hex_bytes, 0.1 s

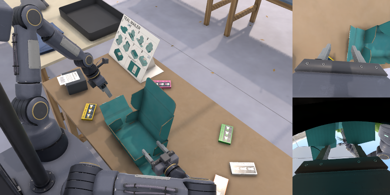R 21 1013 687, -58 4 82, -82 -1 -58, 67. L -206 976 1004, 37 93 1, 56 -21 -80, 62. Base. Camera 1098, 0 71 70, 100 0 0

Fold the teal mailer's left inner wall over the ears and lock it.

80080080080080080061279B7A88F276786E7BC700800800800
